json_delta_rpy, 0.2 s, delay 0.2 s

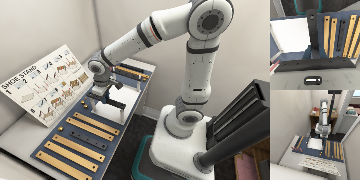R 457 80 1036, 0 0 -100, 1 100 0, 25. Base. Camera 198 428 1572, 20 -64 -74, -93 -35 6

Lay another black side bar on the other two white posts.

{"arm": {"position": {"x": 0.1, "y": 0.3, "z": -12.8}, "grip": 0.14}}
